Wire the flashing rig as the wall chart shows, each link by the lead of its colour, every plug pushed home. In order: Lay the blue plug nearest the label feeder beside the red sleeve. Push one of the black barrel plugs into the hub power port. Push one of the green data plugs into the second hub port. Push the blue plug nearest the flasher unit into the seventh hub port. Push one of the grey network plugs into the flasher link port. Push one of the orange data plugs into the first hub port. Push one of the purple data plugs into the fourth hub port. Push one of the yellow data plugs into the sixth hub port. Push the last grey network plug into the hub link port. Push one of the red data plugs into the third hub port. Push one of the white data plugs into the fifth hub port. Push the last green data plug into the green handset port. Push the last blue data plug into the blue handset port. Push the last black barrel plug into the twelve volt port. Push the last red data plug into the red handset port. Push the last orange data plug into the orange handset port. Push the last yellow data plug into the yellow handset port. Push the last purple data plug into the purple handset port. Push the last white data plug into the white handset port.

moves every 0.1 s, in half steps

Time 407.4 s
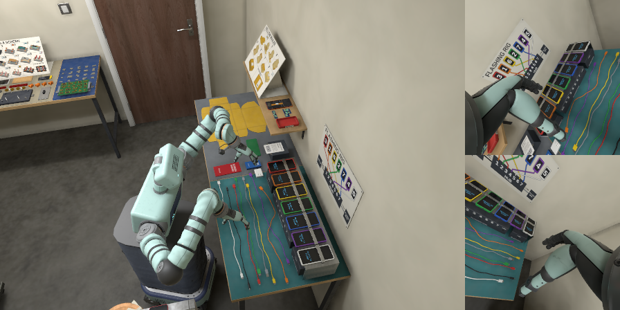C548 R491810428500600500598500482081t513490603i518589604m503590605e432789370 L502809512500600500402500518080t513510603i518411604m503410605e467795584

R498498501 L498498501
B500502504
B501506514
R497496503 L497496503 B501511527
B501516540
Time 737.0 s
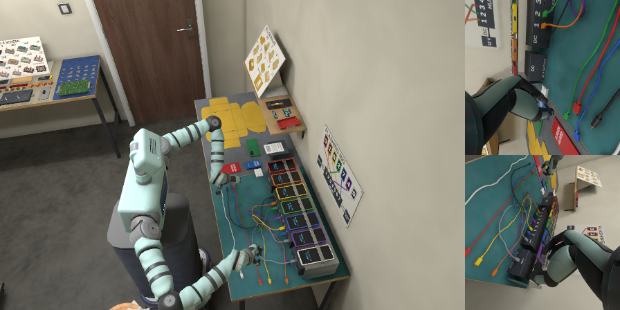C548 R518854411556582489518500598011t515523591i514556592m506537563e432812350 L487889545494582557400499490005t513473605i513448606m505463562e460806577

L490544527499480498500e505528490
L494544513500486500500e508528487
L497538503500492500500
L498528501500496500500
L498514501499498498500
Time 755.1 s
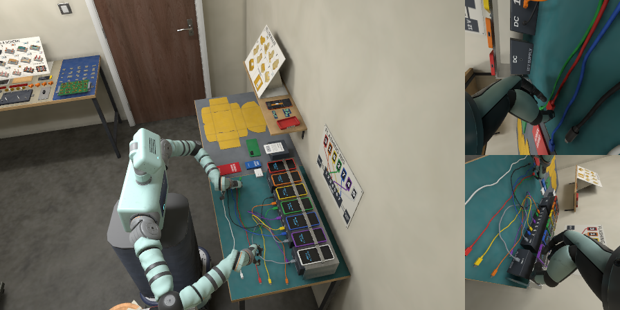C548 R518854411556582489518500598011t515523591i514556592m506537563e432812350 L489905547491584554401499484011t512477604i513443605m505464562e429859583

L500502460t500499500i500501500m500500501
L499502462t500497500i500503500m500499500e515516471
L498504477t500496499i500504499m500500498
L500508494t500501500i500501500m499500500
Lt500502501i500498501m500500501
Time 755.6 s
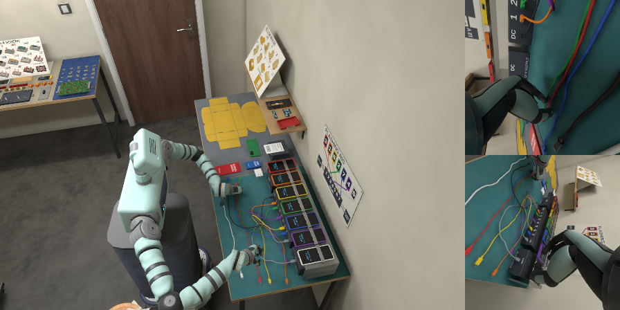C548 R518855411556582489518500598011t515523591i514556592m506537563e432812350 L489907540491584554401499484004t513473603i513448604m505464561e432863577

L499502503t500506501i500495501
L501500502i499495501
L503500503i499494500
L506500504t500504500i499491500
L506500504t500501500
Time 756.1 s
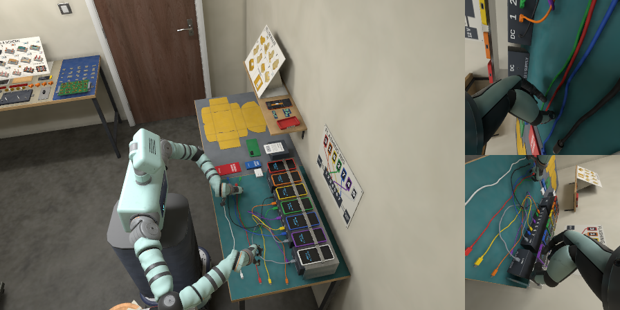C548 R517855411556582489518500598011t515523591i514556592m506537563e432812350 L490908540491584554401499484014t512480604i513443605m506463562e432863577

L504500505t501505500i500490500
L504500505
L504500505t501507500i500490500
L504500505t501506500
L506498504t501508500i501491500
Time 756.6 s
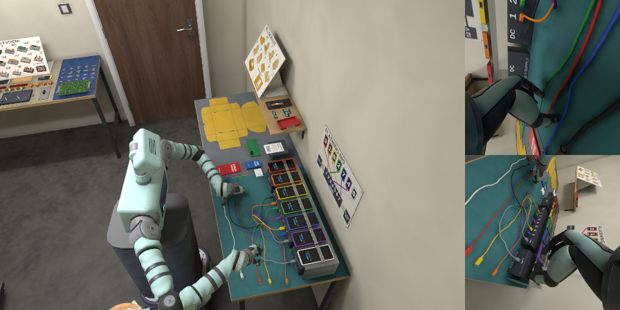C548 R518855411556582489518500598011t515523591i514556592m506537563e432812350 L492908540491584554401499484026t512486604i512431605m506463562e433862576

L504498505t501508500
L502498506t501508500
hold
L498494505t501500500i500500501
L497490510t500491500i500507501m500500499
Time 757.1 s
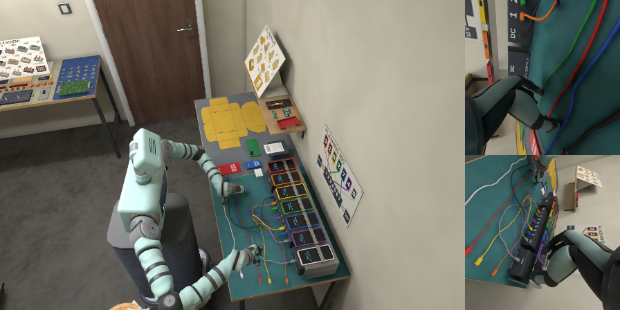C548 R518855411556582489518500598011t515523591i514556592m506537563e432812350 L493907541491584554401499484037t513495604i513426605m506463562e434862577

L496488512t500488500i500510500m500500497
L494486513t500492500i500507500
L492488513t500499500i499500500m500500501
L493492515t500501500i500502500
L495496515t500496499i501507499m499500500
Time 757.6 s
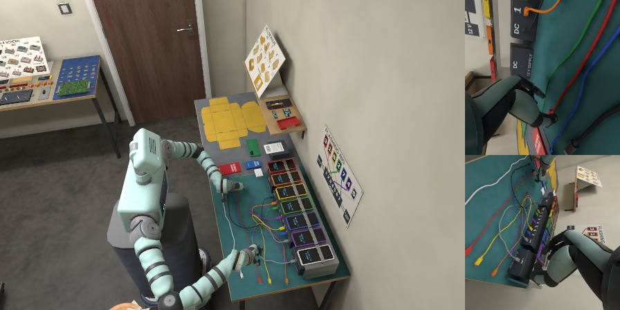C548 R518854411556582489518500598011t515523591i514556592m506537563e432812350 L492905545491584554401499484025t513486604i513434606m506463562e432860580

L494496513t499497500i500505500m500500501
L494496513t499500500i500501500
L495496515t500496500i500504500m500500499
L494496513t500499500i500502500m500500501
L495496510t500496500i500504500
